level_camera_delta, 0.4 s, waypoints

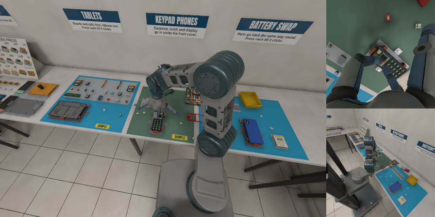R -31 626 425, 0 100 0, -20 0 -98, 19, tips 0 -19 158, 124 0 138, 0 19 157, -124 0 138. Base. Camera 693, 0 81 59, 100 0 0

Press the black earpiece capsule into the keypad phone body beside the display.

R465491563499557500501t500500500i500500500m500501500r500500500 B500500500
